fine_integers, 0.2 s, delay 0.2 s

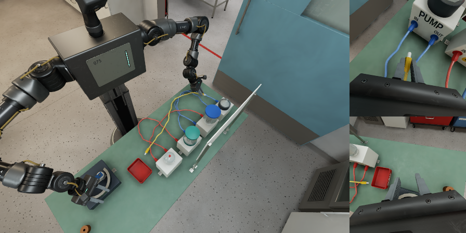R 541 -365 226, 49 31 -81, 53 -85 0, 40. L 331 529 80, 53 30 -80, 49 -87 -1, 16. Base. Camera 767 -183 1077, -35 36 -87, 64 77 6
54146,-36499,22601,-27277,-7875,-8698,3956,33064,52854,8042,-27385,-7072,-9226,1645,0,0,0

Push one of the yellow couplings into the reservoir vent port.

54168,-36538,22579,-27260,-7899,-8715,3956,38514,42326,7278,-29047,-3488,-9329,0,16,0,-5
